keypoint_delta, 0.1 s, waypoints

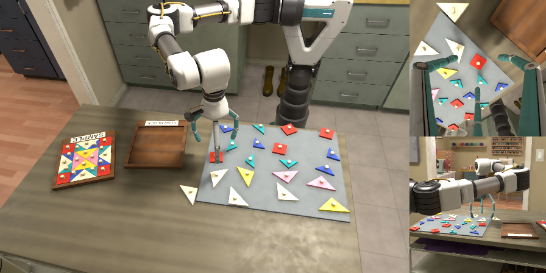R -9 684 590, 0 100 0, -4 0 100, 111, tips 0 -61 200, 54 31 200, -55 31 200. Base. Camera 758, -5 73 68, 100 7 0

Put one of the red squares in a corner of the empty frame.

R500519501499500527502501471t500515500i487493500m513493500 B500500500
